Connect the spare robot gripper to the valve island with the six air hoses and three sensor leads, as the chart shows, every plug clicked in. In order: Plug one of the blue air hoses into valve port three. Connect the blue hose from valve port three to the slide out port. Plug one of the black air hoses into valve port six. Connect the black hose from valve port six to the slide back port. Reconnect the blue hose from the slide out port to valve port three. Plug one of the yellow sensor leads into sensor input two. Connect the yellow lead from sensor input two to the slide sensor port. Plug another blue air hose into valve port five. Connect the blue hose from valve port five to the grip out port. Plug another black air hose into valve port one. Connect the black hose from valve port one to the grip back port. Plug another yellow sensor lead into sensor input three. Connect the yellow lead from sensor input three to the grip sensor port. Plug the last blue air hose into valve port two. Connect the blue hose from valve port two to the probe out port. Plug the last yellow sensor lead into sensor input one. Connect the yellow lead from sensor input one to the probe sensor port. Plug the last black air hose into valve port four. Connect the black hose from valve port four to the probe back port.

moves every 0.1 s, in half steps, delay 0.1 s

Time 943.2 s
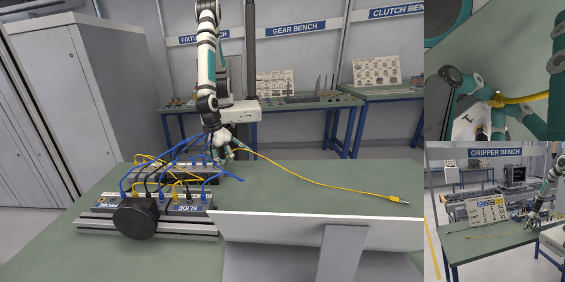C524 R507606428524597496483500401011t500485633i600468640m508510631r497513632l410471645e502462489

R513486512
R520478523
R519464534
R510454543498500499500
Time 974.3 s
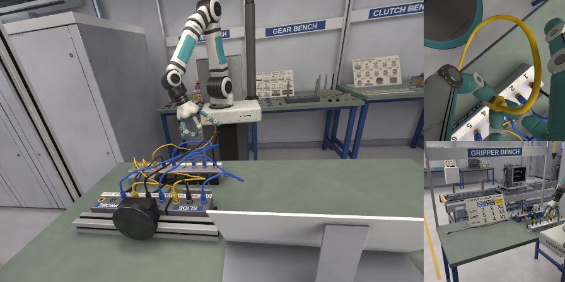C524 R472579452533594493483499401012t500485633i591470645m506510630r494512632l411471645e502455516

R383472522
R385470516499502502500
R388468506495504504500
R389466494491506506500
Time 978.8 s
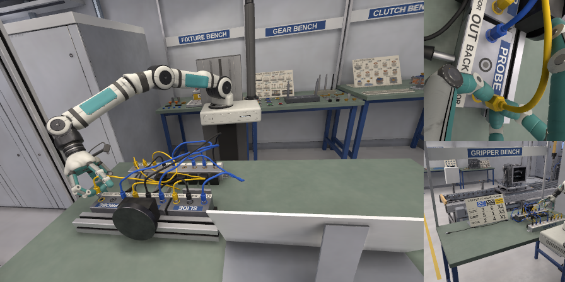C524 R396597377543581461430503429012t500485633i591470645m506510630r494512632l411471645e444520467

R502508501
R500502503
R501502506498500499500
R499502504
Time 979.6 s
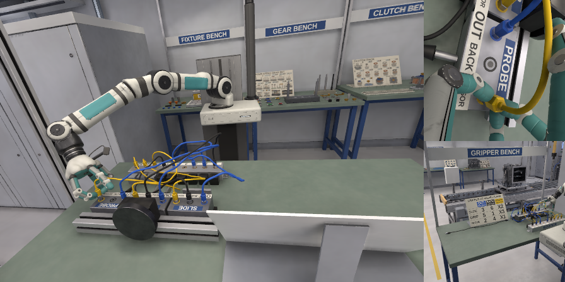C524 R396599378545579459430504429011t500485632i591470645m506510630r495513632l411471645e442523467

R499500504507500508500
R499502504515500514500
R501502506518500519500
R501502506522498521500
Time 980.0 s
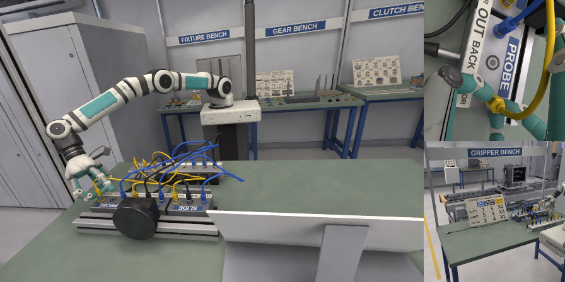C524 R395599378539586466430504429011t500485632i591470645m507510630r495513632l411471645e445520465

R502500504523498522500
R500500503525498527500
R500500503525498527500
R502500504517500518500
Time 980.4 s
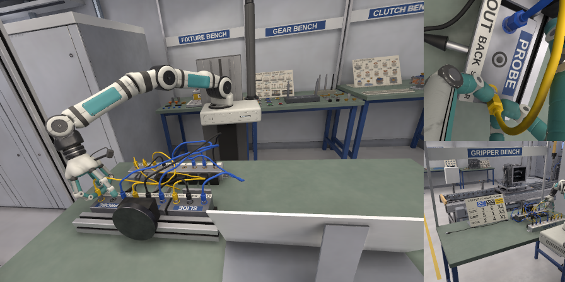C524 R395600379523596483430504429011t500486632i591470645m507511630r494512631l411471645e449518462

R500500503507500508500
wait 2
Rt500513490m495492494r506490492l499500500
R500502503t500518484m492488489r509486487
R500504503t500519483m491487488r509485486
Rl501500500
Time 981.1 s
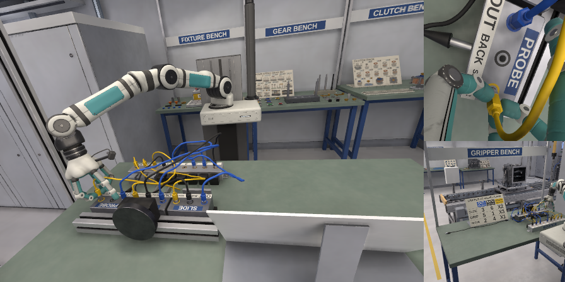C524 R395600379520597486430504429011t500486632i591470645m507511630r494511631l410471645e450518461

hold
R502502504
R502500501
hold
R499498502
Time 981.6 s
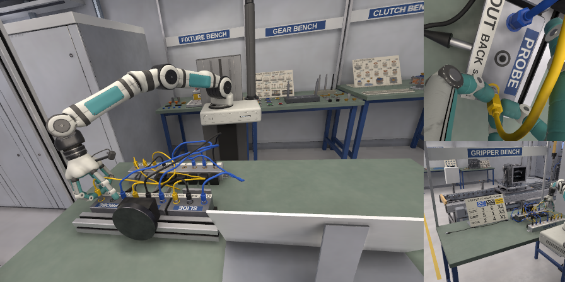C524 R395600379520597486430504429011t500486632i591470645m507511630r494511631l411471645e450518461

R498498503
hold
R502496504
hold
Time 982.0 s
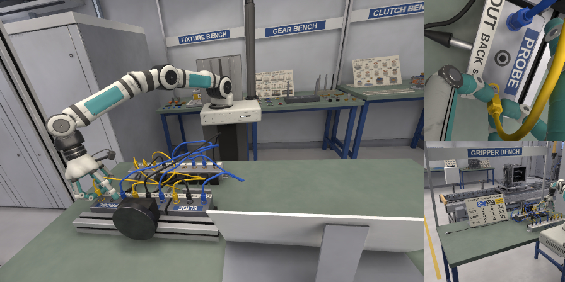C524 R395600379520597486430504429011t500486632i591470645m507511630r494511632l411471645e450517461

R500500503
R500502503
R500504503
R502506501
R500506503
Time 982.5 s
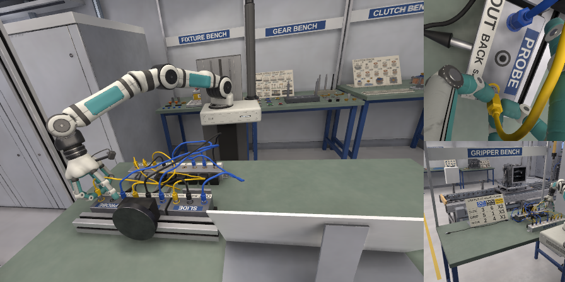C524 R395600379520597486430504429011t500486632i591470645m507511630r494512632l411471645e450517461

R502504504
R504502505
hold
R504498501
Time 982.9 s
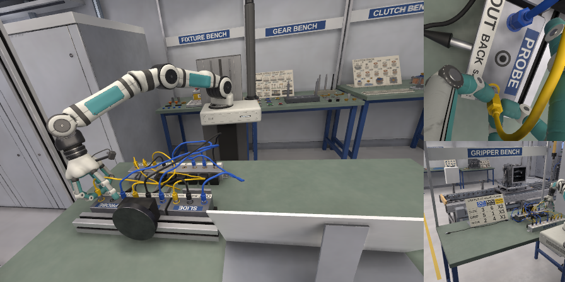C524 R395600379520597485430504429011t500486632i591470645m507511630r494512632l411471645e450517461

hold
R506500502
R504498501
R503498500
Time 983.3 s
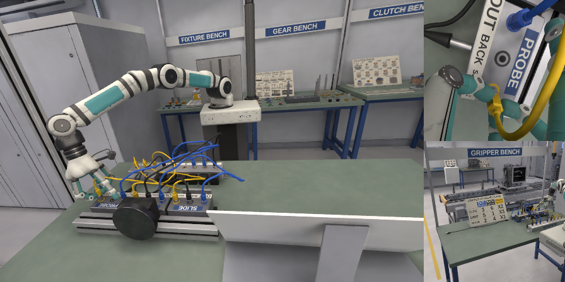C524 R395600379520597486430504429011t500486632i591470645m507511630r494512632l411471645e451517461

R504502498
hold
R503504500
hold
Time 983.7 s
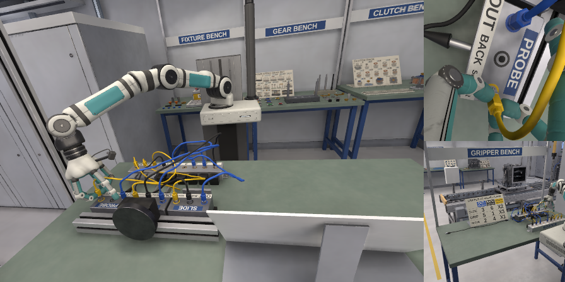C524 R395600379520597486430504429011t500486632i591470645m507511630r494512632l411471645e450518461

R502502497
R501498498
R502498501
R500502503
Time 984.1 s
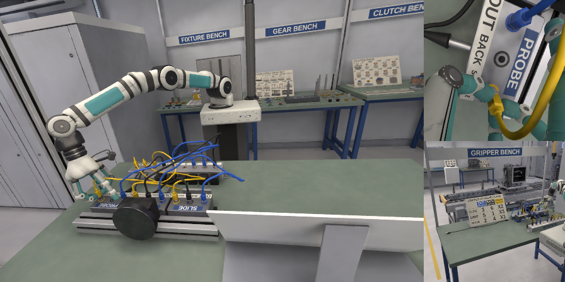C524 R395600379520597486430504429011t500486632i591470645m507511630r493511632l411471645e450518460

hold
R502504501
R502506501
R502508501502500501500
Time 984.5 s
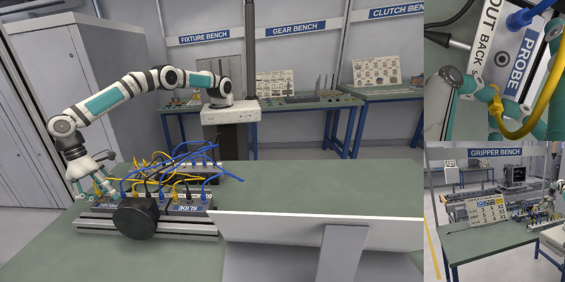C524 R395600379520597486430504429011t500486632i591470645m507511630r494511632l411471645e450518461

hold
R502510501503500500500
R503510502503500500500
hold
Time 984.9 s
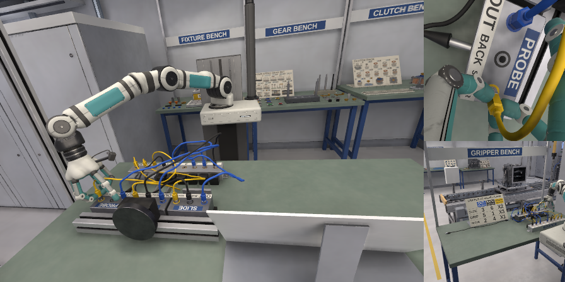C524 R395600379520597487430505429011t500486632i591470645m507511630r494512632l411471645e450519460

R503510502502500501500
hold
R502510501502498501500
hold
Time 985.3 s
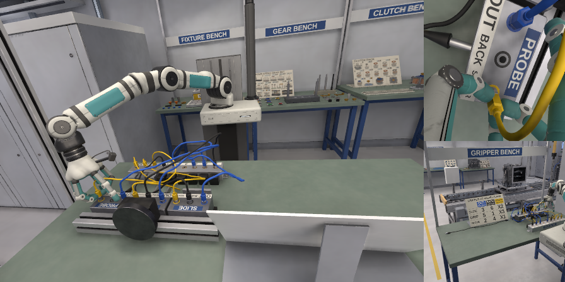C524 R395601379519598488430505428011t500486632i591470645m507511630r494511632l411471645e451520460

R502510504502500501500
R502508504
hold
R500506503
